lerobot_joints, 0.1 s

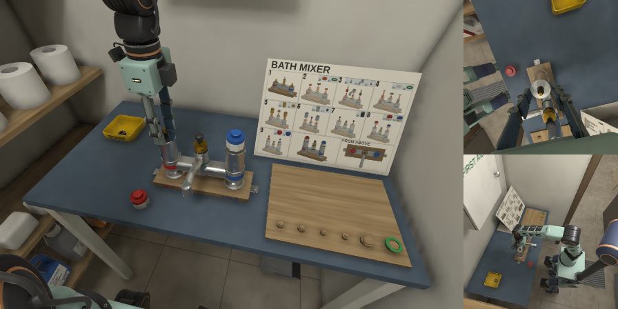R joints -47 19 -51 113 18 57 78, 447 24 182, 0 0 -100, 100 -2 0, 48. Torso joints 319. Base. Camera 62 -217 528, 69 12 -71, 19 -98 2
{"j1.pos": -46.9, "j2.pos": 19.0, "j3.pos": -51.3, "j4.pos": 112.6, "j5.pos": 17.8, "j6.pos": 56.9, "j7.pos": 78.2, "grip.pos": 35, "t1.pos": 319.0, "forward.pos": 0.0, "left.pos": 0.0, "turn_left.pos": 0.0}

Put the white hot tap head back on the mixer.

{"j1.pos": -48.0, "j2.pos": 17.2, "j3.pos": -52.2, "j4.pos": 111.5, "j5.pos": 16.0, "j6.pos": 59.0, "j7.pos": 79.8, "grip.pos": 44, "t1.pos": 319.1, "forward.pos": -0.1, "left.pos": -0.1, "turn_left.pos": 0.0}
